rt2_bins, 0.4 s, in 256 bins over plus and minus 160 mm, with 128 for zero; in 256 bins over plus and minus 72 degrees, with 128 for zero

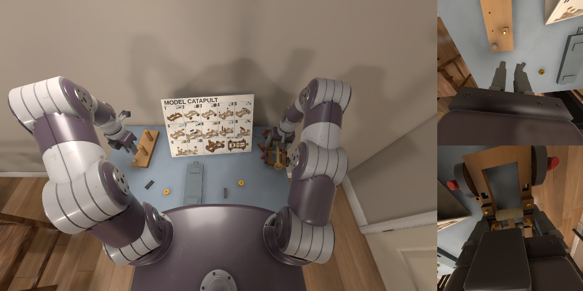R 486 -293 63, 0 1 -100, -17 -99 -1, 86. L 398 371 172, 0 -1 -100, -33 -94 1, 21. Base. Head 0 57. Camera 13 0 813, 54 0 -84, 0 -100 0

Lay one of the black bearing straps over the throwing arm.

0 128 128 137 128 128 128 49 128 128 128 128 128 128 199 128 128 128 128 128
